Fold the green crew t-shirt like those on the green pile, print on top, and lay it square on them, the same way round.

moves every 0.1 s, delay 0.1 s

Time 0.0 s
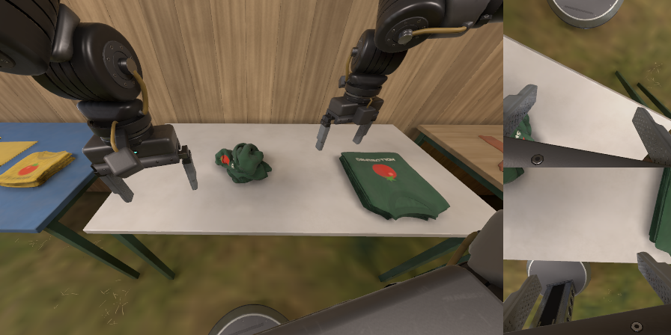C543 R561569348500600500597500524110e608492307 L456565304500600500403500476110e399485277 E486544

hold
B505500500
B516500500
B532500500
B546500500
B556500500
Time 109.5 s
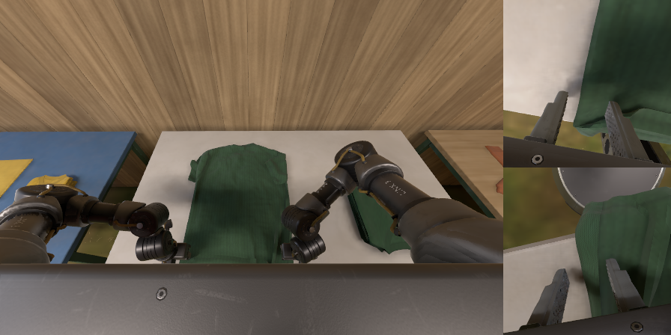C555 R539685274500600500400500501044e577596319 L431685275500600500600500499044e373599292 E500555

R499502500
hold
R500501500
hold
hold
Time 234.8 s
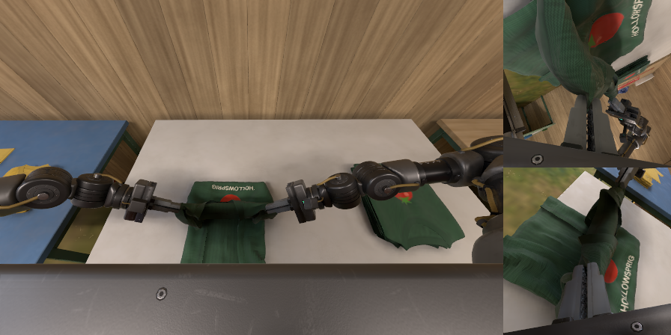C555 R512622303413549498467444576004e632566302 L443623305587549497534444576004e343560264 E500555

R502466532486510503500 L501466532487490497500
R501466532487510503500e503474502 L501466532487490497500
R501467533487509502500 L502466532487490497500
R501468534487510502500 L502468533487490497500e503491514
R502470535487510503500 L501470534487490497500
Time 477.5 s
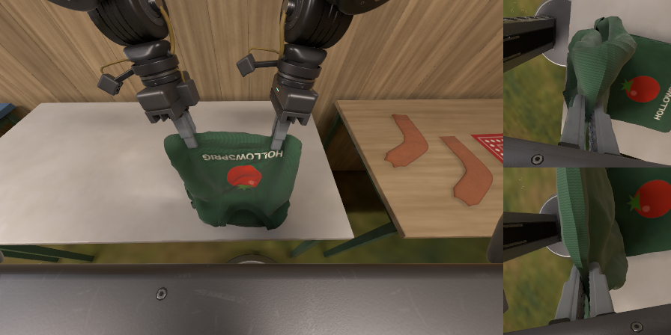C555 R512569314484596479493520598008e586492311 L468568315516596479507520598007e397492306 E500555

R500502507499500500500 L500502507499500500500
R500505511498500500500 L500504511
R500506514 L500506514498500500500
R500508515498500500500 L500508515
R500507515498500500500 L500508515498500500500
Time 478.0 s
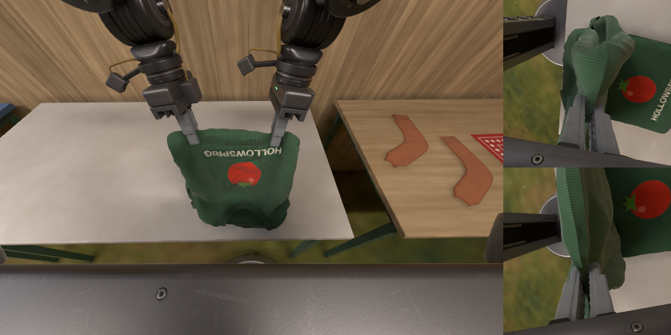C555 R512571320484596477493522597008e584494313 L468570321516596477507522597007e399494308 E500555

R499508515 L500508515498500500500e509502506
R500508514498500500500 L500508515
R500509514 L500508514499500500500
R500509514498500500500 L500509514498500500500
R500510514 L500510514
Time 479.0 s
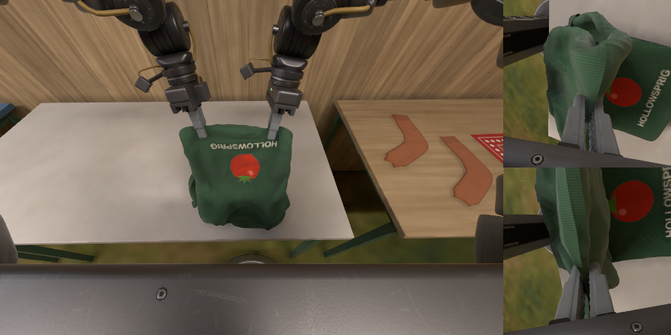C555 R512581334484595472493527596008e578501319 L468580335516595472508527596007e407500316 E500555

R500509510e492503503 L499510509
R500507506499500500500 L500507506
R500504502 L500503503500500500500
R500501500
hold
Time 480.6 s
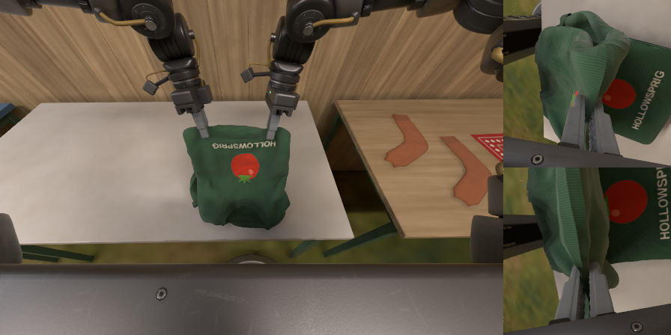C555 R512584338484594471493529596008e575503320 L468583339516594471508528596007e409502318 E500555

R500506514 L500506514499500500500
R500507516499500500500 L500507516499500500500
R500507515498500500500 L500507515499500500500
R500507515 L500506515499500500500
R500506515 L500506515499500500500
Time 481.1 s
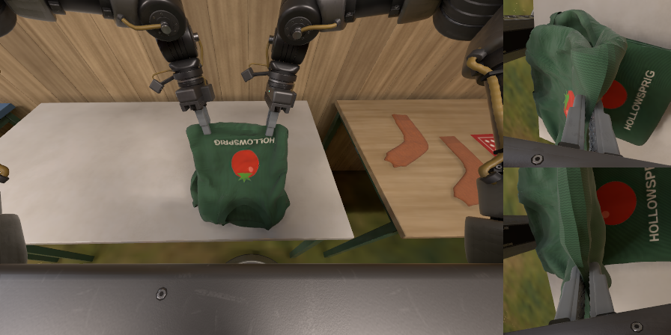C555 R512588345484593468493531595008e569506322 L468587345516594469508531595007e415505321 E500555

R499505512 L500505512499500500500
R500504509499500500500 L500504509
L500502505
hold
R500499500
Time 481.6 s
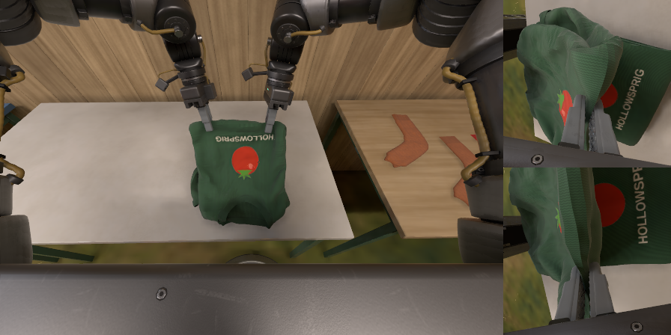C555 R512590349484593467493532594008e566507323 L468589350516593468508532595007e418506322 E500555

hold
hold
hold
hold
R500501502 L500501502
R500503504 L500503504
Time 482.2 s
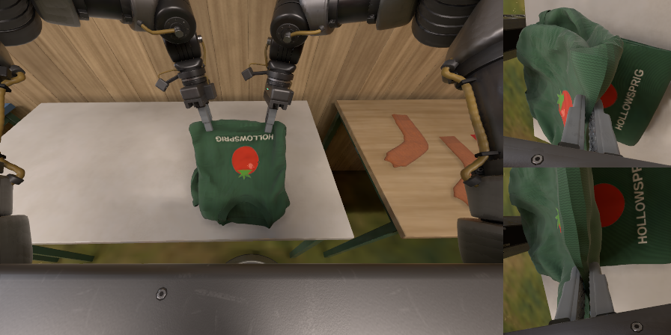C555 R512590350484593467493532595008e566507323 L468589351516593468508531595007e418506323 E500555

R501506508 L500506508
R501507511 L500508510
R500508511 L501508512
R500508511 L501508512
R500508511 L500508512
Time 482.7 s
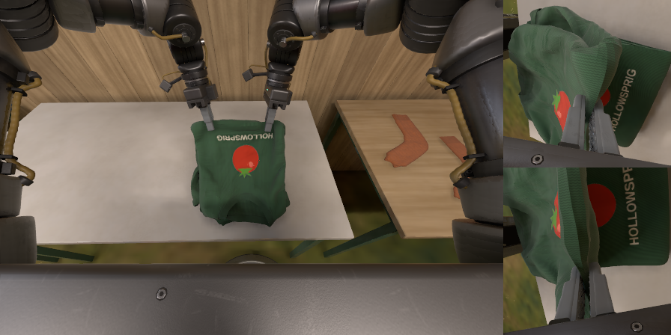C555 R513594355484593467493532594008e562510325 L468593356516593468508532595007e423509325 E500555

R501507512 L500508511
R500507512 L500509511
R501507511 L501508511
R500507509 L501507509
R501505506 L500504507
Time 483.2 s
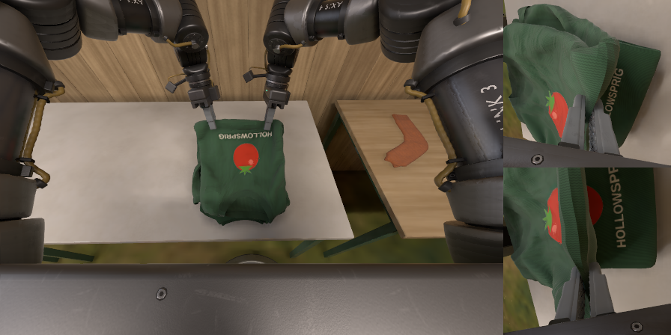C555 R513597360484593467493532594008e557514326 L469596361516593468508532595007e428513327 E500555

R500502503 L500502503
hold
L500500500
hold
hold
hold
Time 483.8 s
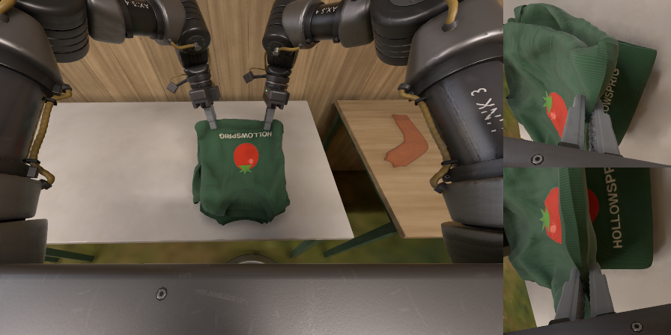C555 R513598361484593467493532594008e556515326 L469597362516593468508531595007e429513327 E500555

hold
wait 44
R500496496 L500495496
R500491492 L500490491
R501484487501499500500 L500484486501500500500
R500480482502499500500 L500481482e484482490
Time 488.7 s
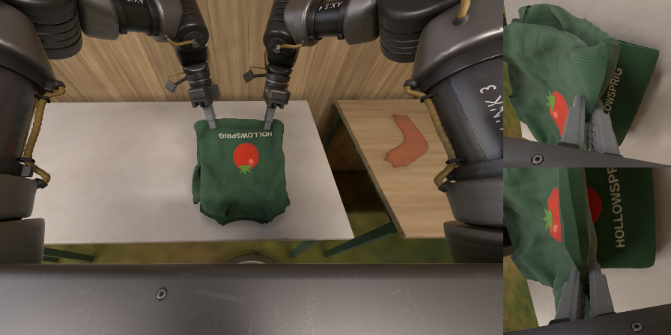C555 R513595358484593468493532595008e558512325 L469594359516593468508531595007e426511325 E500555

R500479480502500500500 L500479481502500500500
R500479480 L500479480
R501479481501500500500 L500479480501500500500
R500479481 L499479481501500500500
R500479480501500500500e514482490 L500479480501500500500
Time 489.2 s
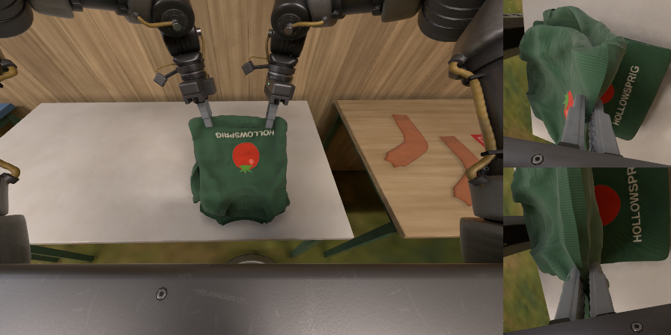C555 R513584349484594471493529596008e568504321 L468584350516594471508528596007e417502320 E500555

R500479479501500500500 L500478480501500500500
R501479479502500500500 L500479480501500500500
R501480480 L500479480502500500500
R500480481501500500500 L500479480
R499480481501500500500 L500479480501500500500
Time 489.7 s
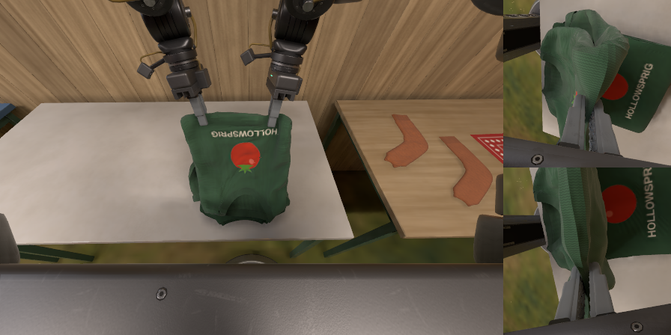C555 R513574339484595473493526596008e574496316 L468573340516595474508525596007e410496314 E500555

R500479481502500500500 L500479480502500500500
R501480481503500500500 L501479480503500500500
R501480481503500500500 L500479481503500500500
R500480481502499500500 L500479481502500501500
R500479481502499500500 L500479481502500501500e493485484
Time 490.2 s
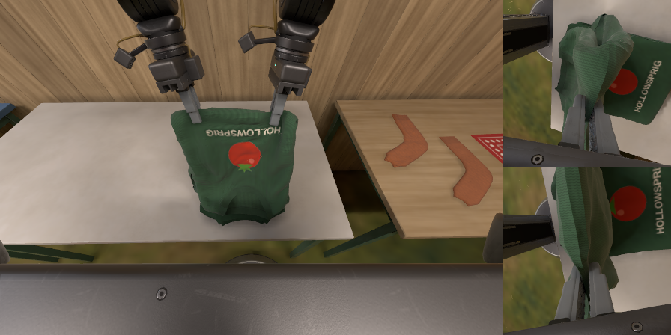C555 R513564329484596478493521598008e580490311 L468563330516596478507521598007e404490308 E500555

R500479481503500500500 L500480481502500500500e493486483
R500479480503500500500 L500479480503500500500
R500480480503500500500 L500479479503500500500
R500481480502500500500e507486486 L500480479503500500500
R501482480502500500500 L500482479503500500500
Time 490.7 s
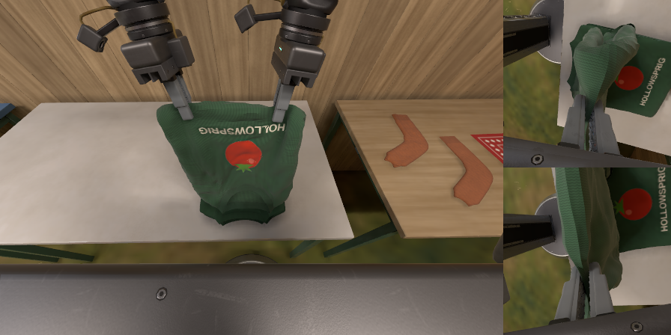C555 R513553319484597483493516599008e584484304 L468552319516597484507515599007e400484299 E500555

R500483479503500500500 L501483479503500500500
R501484478503500500500 L501483477503500500500
R500484477503500500500 L500484476503500500500
R500485477503500500500 L500485476503500500500
R500486476503499500500 L500486476502500500500
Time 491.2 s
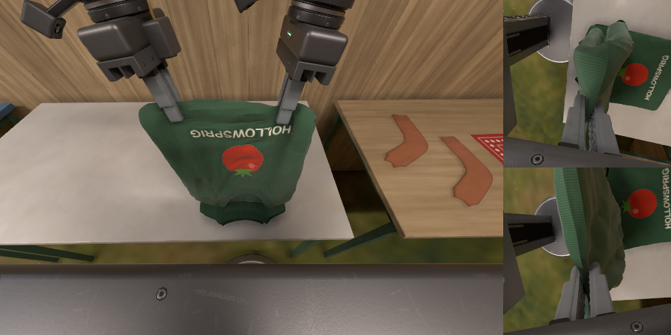C555 R512546309484598489493510599008e587479298 L468545309516598489507510599007e396480292 E500555

R501487476503499500500 L500487476502500500500
R501490480502500500500 L500490480502500500500
R500493486501500500500 L501493485502500500500
R500496493 L500496492
hold
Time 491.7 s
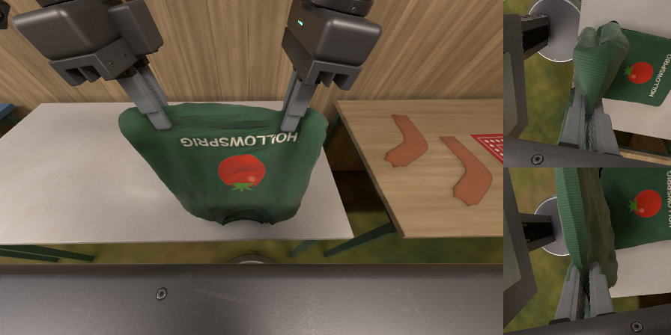C555 R513541300484598492493507600008e589476294 L468540300516598493507506600007e393478288 E500555

R500500500500500500500
hold
hold
hold
hold
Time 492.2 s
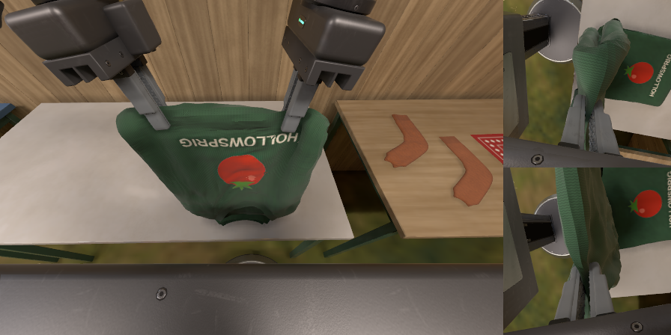C555 R513541300484598492493507600008e589476294 L468540300516598493507506600007e393478287 E500555

hold
hold
hold
hold
hold
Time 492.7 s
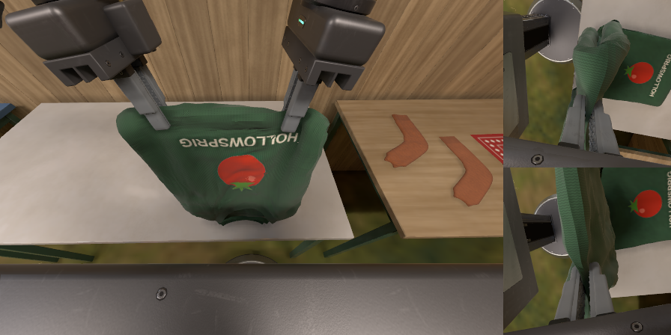C555 R513542300484598492493507600008e589476294 L468540300516598493507506600007e393478287 E500555

R500500497 L500500496
R500500493 L500501492499500500500e498499496
R500502487499500500500 L500502487
R500504483498500500500 L501504484498500500500
R500507484497500500500 L501507484498500500500
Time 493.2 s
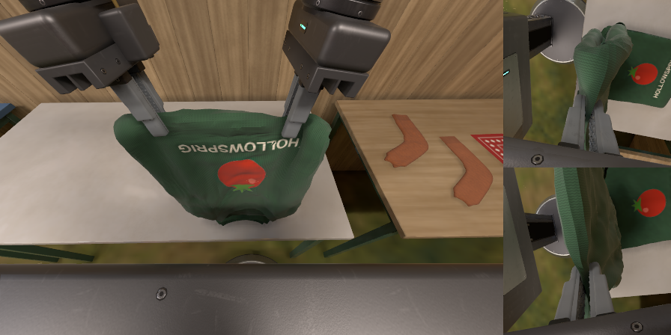C555 R512542296484598491493508599008e590477294 L468541296516598491507508599007e392478287 E500555

R501511487e502504504 L500511487497500500500
R501514491498500500500e502505506 L500514491
R500516494498500500500e500507508 L500516494498500500500
R500517496 L500517496
R500518498 L500517498
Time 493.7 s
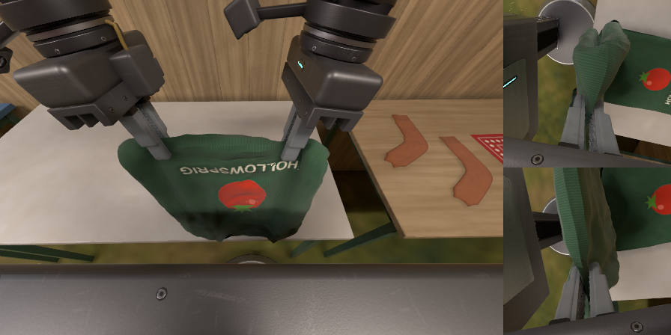C555 R513549291484598488493511599008e590480298 L468548291516598488507511599007e391481290 E500555

R500517501 L500517502
R500516505 L500516505499500500500
R500513509499500500500 L500513509
R500509513 L500510513499500500500
R500506515498500500500 L500506516499500500500
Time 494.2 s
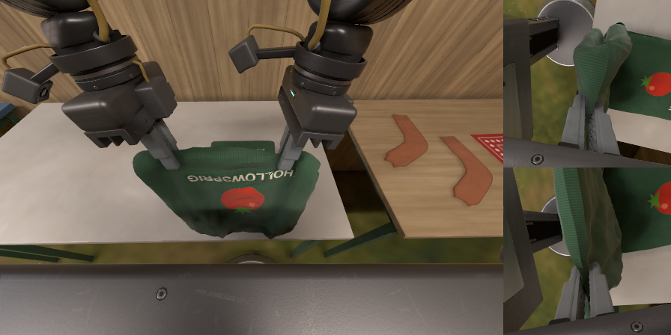C555 R513557294484598487493512599008e589484303 L468555294516598487507512599007e392485295 E500555

R500504516 L500504517498500500500
R500503516499500500500 L500502517
R500502516499500500500 L499502517499500500500
R500503516 L499503517499500500500
R500504516499500500500 L500505516499500500500e504501504
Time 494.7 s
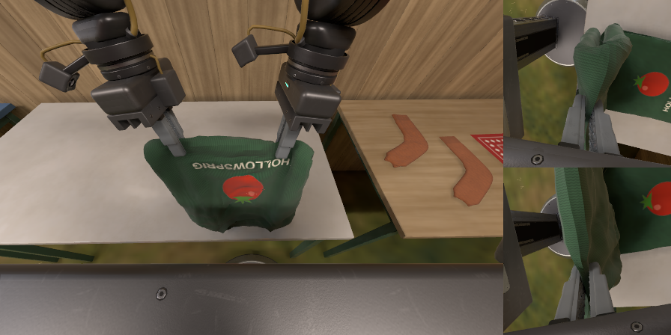C555 R513559302484597484493515599008e589487305 L468557303516597484507515599007e393487299 E500555

R500506515498500500500 L500507516499500500500
R500508514 L500508515499500500500
R500509514499500500500e497503504 L500509514498500500500
R500509514499500500500 L500510514
R500509513499500500500 L500510513499500500500
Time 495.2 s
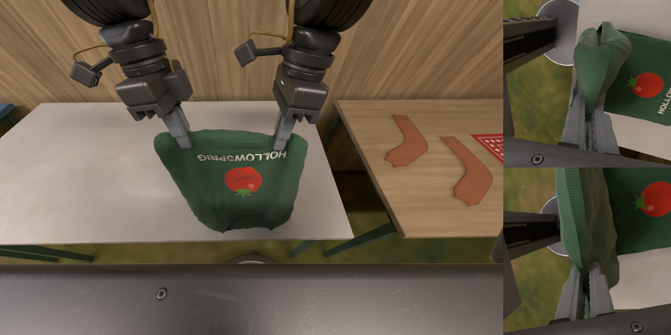C555 R513563310484597481493518598008e587489308 L468561310516597481508518598007e395490303 E500555

R500510512498500500500 L500510513499500500500
R500510513 L500511513
R500510513498500500500 L500511514499500500500
R500510514 L499511514498500500500
R500510514499500500500 L500510514
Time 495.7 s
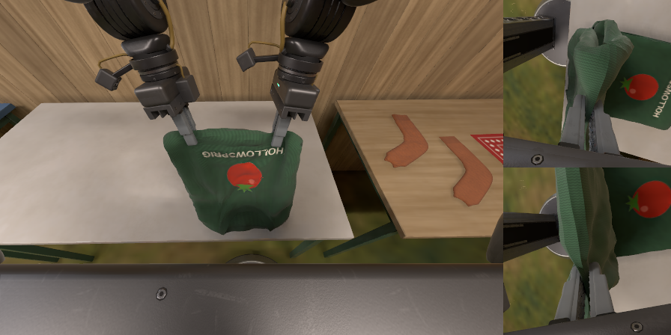C555 R513568317484596478493521598008e585493312 L468567318516596478508521597007e398493307 E500555

R500510514499500500500 L500509514499500500500
R500509514498500500500 L500509514499500500500
R500509513 L500509514498500500500
R500510513498500500500 L500510514
R500510514 L500511514498499500500
